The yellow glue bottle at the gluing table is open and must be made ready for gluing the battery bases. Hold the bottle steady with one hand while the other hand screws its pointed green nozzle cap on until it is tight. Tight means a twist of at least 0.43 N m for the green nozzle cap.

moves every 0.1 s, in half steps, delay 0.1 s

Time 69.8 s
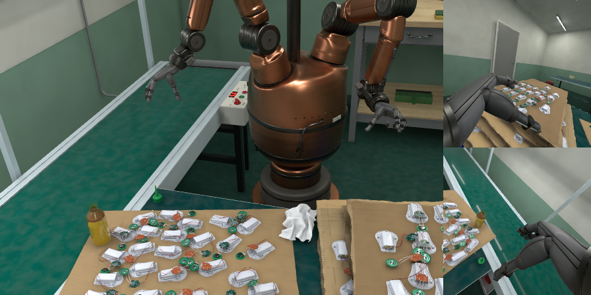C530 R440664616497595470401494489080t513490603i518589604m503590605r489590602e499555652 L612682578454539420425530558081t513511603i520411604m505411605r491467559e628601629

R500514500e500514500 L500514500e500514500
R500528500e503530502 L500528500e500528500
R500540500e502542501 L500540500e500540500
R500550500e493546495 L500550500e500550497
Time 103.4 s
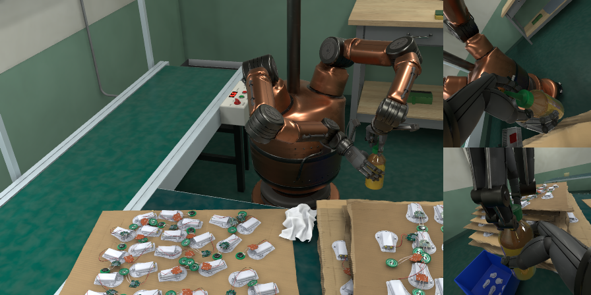C530 R616729591585553494492501400047t512513605i517571606m503574605r490578602e521675582 L612708590500600500517500401044t513489605i519433605m505432606r492466555e641645631

L499498502500392500500
L500498503500392500500
L502498501500390500500e562468572
L502498501499390502500
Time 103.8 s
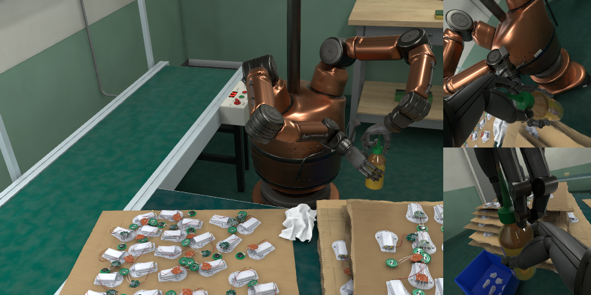C530 R616729591585553494492501400047t512513605i517571606m503574605r490578602e521675582 L612708590501600500582500443044t513489605i520433605m505432606r492466555e653641641

L499498502499392502500
L499500502500392500500
L499500502500392500500
L499500502498392499500
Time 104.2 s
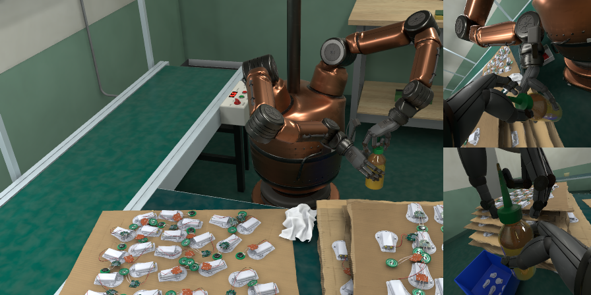C530 R616729591585553494492501400047t512513605i517571606m503574605r490578602e521675582 L612708590500600501598500521044t513489605i520433605m505432606r492466555e661630656

L499498502498396499500
L499498502500410500500
L500498500500422500500
L501498498498428499500
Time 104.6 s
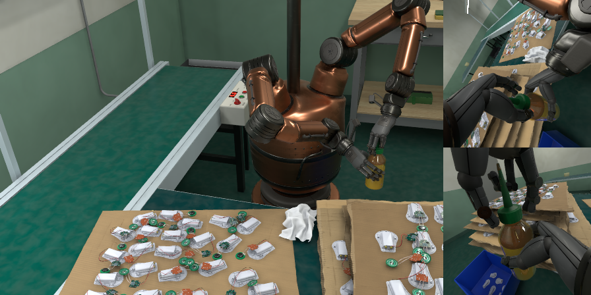C530 R616729591585553494492501400047t512513605i517571606m503574605r490578602e521675582 L612708590500600501557499582044t513489605i520433605m505432606r492466555e649611661

L501496498500426497500e380446478
L500498500500424497500
L502500501500426497500
Rt502530492m501491499 L502500501500432497500
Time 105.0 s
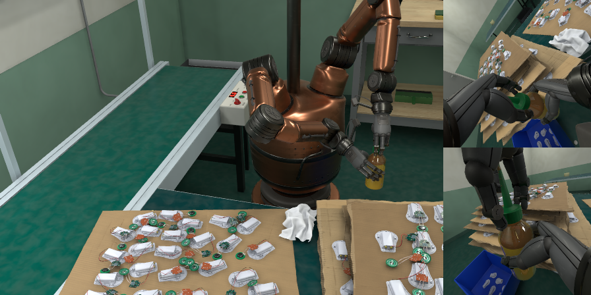C530 R616729591585553494492501400047t512513605i517571606m503574605r490578602e521675582 L612708590499600500505500600044t513489605i520433605m505432606r492466555e625599657

L500498500501448498500t500489500i500511500m500511500
L498500499501476498500t501490499i500505500m500505499
Lt500496500m500504500
L500502500501500498500t500499500i500503500m500502500
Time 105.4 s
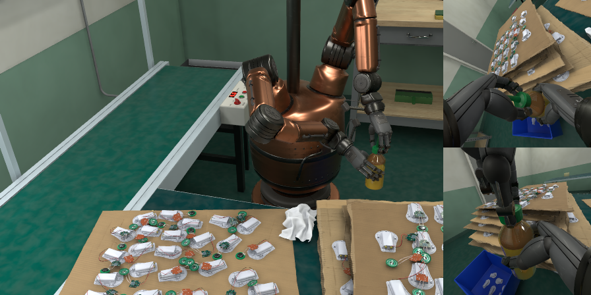C530 R616729591585553494492501400047t511513605i517571606m504575605r490578602e521675582 L612708590499600500469500595031t513482605i520439606m505439606r492466555e606597655

Lt501484496i499510498m500510497r500500499
Lt503469488i499517495m500517493r500500497
L499502502500512500500t505461482i498519493m499520491
L499502502500530500500t504463483
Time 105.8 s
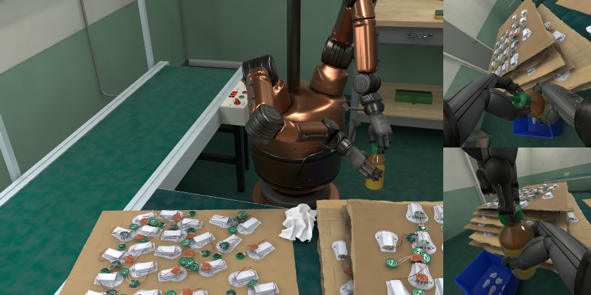C530 R616729591585553494492501400047t511513605i517571606m504575605r490578602e521675582 L612708590500600500468500595026t513480604i520442605m505440605r492466554e605597655

R502498501t504530493 L500502503502548501500i498519494m499520492r500500498
L498502503500566503500t503466484i498518494m501519492r500500498
L498500503500576503500t501471489i499514496m502515495r500500498
L499500502500576503500t500477492i498512497m501512496r500500498
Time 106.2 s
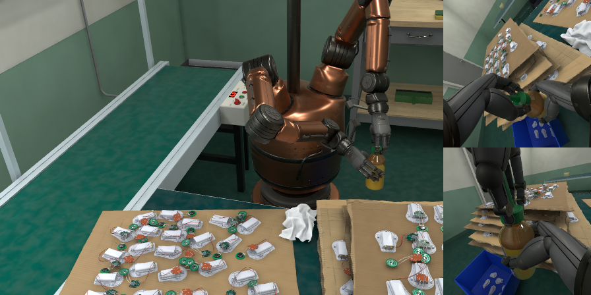C530 R616729591585553494492501400047t511513605i517571606m504575605r490578602e521675582 L612709590500600501501499600025t514479604i520443605m503441605r492466551e622599657

L499500502499576502500t499481494i499509498m500510497r500500498
L500502503499580502500t499485496i499507499m500509498r500499498
L500502503500590503500t499487497i499506499m500507498r500499498
L502500501500600503500t499490498i499505499m500506499
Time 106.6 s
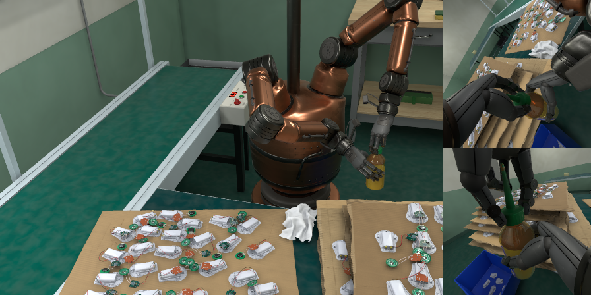C530 R616729591585553494492501400047t511513605i517571606m504575605r490578602e521675582 L612708591501600500556499583026t513480604i520442605m505441605r492466549e647610661

L502500501500606503500m500506498r500499499e561598477
Rt505530493 L502502501500608503500t499485496i500506498m500508497
L499502502500608503500t500478493i499509497m500511496r500499499
L499502502500610503500t501475492i499511497m500512496
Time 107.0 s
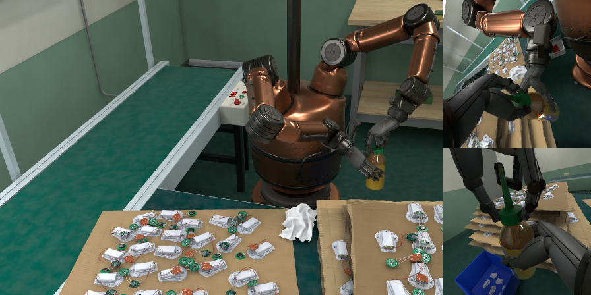C530 R616729591585553494492501400047t511513605i517571606m504575605r490578602e521675582 L613708591501600500598499521027t513481604i519443605m505441605r492465547e661629657

L497502500502610501500t501472490i498513496m500514495
L497502500502608501500t502471489m500515494
L497502500502608501500t501472490
L497502500500610500500t501474491m500514495
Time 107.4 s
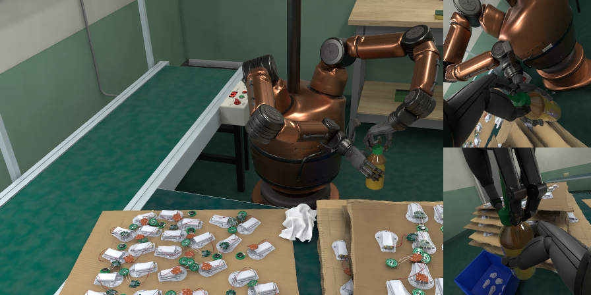C530 R616729591585553494492501400047t512513605i517571606m504575605r490578602e521675582 L614709591500600500583500445025t513480604i519443605m505441605r492464547e655642643

L497502500501610498500t501476492i499512497m499513495
L496502499501606498500t500479493i499510497m499511496
L496500499503598500500t500481495i499508498m500510497
L497500500503586500500t500483495m500509497
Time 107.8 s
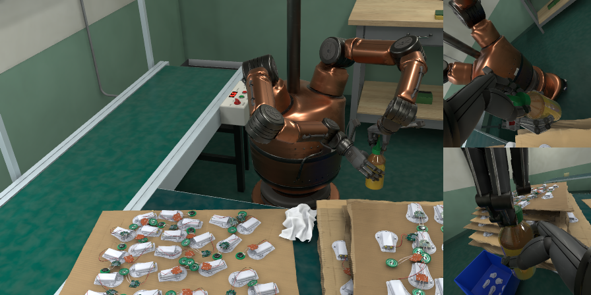C530 R616729591585553494492501400047t512513605i517571606m504575605r490578602e521675582 L614709590500600499528499404026t513480604i519443605m505441605r492464547e643645632

L497502500500566500500t500484496i500507498
L496502502500544500500t500490498i500504499m500505498
L496500502501522498500t500498500i500501500m500501500
Lt500501500i499498500m500498500
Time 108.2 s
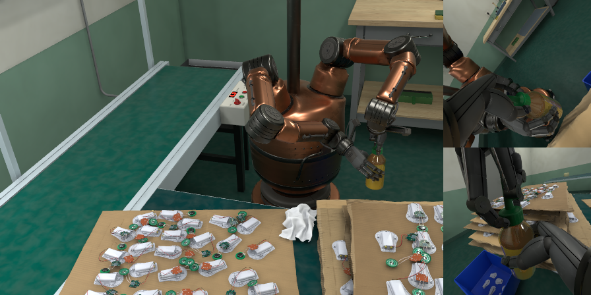C530 R616729591585553494492501400047t512513605i517571606m504575605r490578602e521675582 L614709590499600500469500405026t513481604i520443605m505441605r492464547e638643630

Lt500503500i499496500m500496500
Lt499507500i500492500m500492500r500501501
Lt499508500i500491500m500493500r500501504
L500500500t499506500i501494500m500496500r500500505
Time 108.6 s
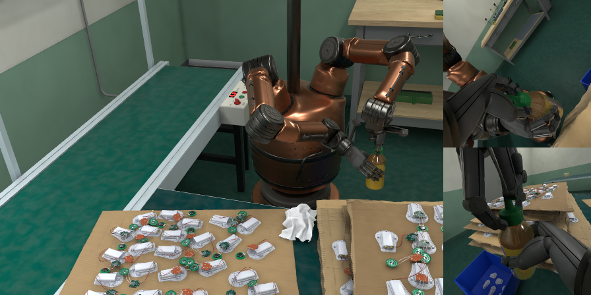C530 R616729591585553494492501400047t512513605i517571606m504575605r490578602e521675582 L614709590500600500466500406034t513484604i519438605m505437606r492464547e637643630

Lt500502500r500500506
L500500500500498500500t500499500r500501505
L499500502500488500500
L499498502500474500500r500501502
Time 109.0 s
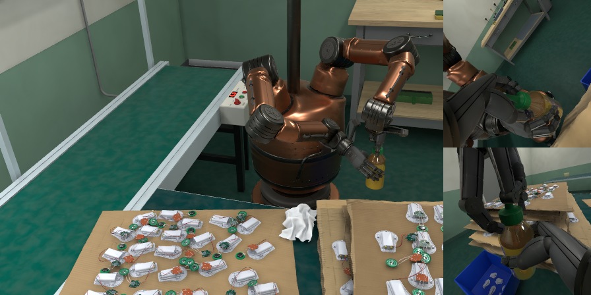C530 R616729591585553494492501400047t513513605i517571606m504575605r490578602e521675582 L614709590500600500467500406044t513489604i520433605m505433606r492465553e637644629

L502498501500454500500e515510506
L500500503500434500500
L500500503500414500500
L498500503498400499500
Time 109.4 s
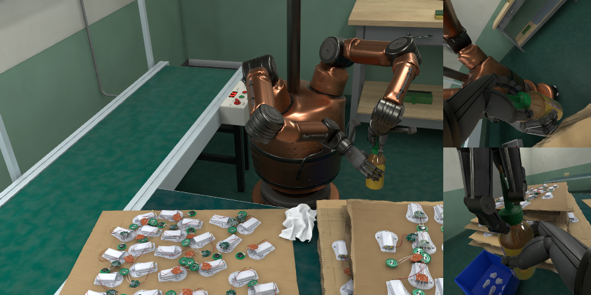C530 R616729591585553494492501400047t513513605i517571606m504575605r490578602e521675582 L614709590500600500499500400043t513488604i520433605m505433606r492466555e640645630

L499498504500394500500
L499498504500390500500e566490552
L499498502500390500500
L497498500500392500500
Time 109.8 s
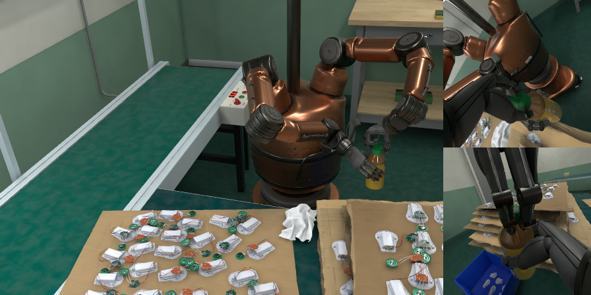C530 R616729591585553494492501400047t513513605i517571606m504575605r490578602e521675582 L613709591500600500569500428043t513488605i520432605m505433606r492466555e651644639

L496498502500390500500
L496500502498390499500
L497500500498392499500
L497498500497392500500
